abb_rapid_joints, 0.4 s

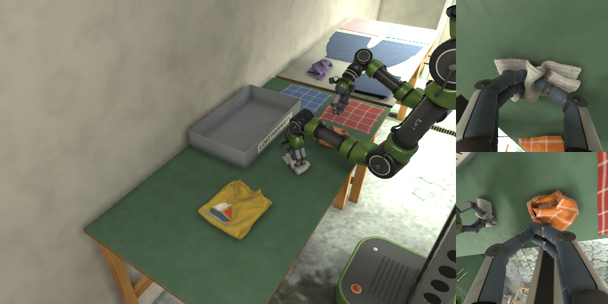R joints 9 1 111 55 -98 112, 484 -158 162, 7 25 -97, -25 -93 -26, 0, tips 0 -5 144, 12 3 146, -12 4 146. L joints -13 10 83 14 -65 160, 535 90 22, -17 3 -98, 84 -52 -16, 12, tips 0 12 142, 12 -15 144, -12 -17 144. Torso joints 698. Base. Camera 53 1164 1004, 49 -61 -62, -80 -59 -4
T_ROB_R: MoveAbsJ [9.0,0.9,111.4,55.5,-97.9,111.7], vmax, fine, tool0;
T_ROB_R: g_MoveTo 0.0;
T_ROB_R: Set_thumb [0.0,-4.6,144.5];
T_ROB_R: Set_index [11.5,3.4,146.4];
T_ROB_R: Set_middle [-11.5,4.2,145.7];
T_ROB_L: MoveAbsJ [-13.1,9.9,82.6,13.6,-64.6,159.9], vmax, fine, tool0;
T_ROB_L: g_MoveTo 11.5;
T_ROB_L: Set_thumb [0.0,12.4,142.0];
T_ROB_L: Set_index [11.5,-15.4,144.2];
T_ROB_L: Set_middle [-11.5,-17.1,144.4];
Set_torso [697.6];
Set_base [0.0,0.0,0.0];

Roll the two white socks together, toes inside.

T_ROB_R: Set_thumb [0.0,-3.7,144.2];
T_ROB_R: Set_index [11.5,2.2,145.9];
T_ROB_R: Set_middle [-11.5,3.6,145.0];
T_ROB_L: MoveAbsJ [-12.8,8.8,83.5,13.7,-64.3,159.6], vmax, fine, tool0;
T_ROB_L: g_MoveTo 0.0;
T_ROB_L: Set_thumb [0.0,6.5,140.7];
T_ROB_L: Set_index [11.5,-9.6,143.3];
T_ROB_L: Set_middle [-11.5,-8.4,143.3];
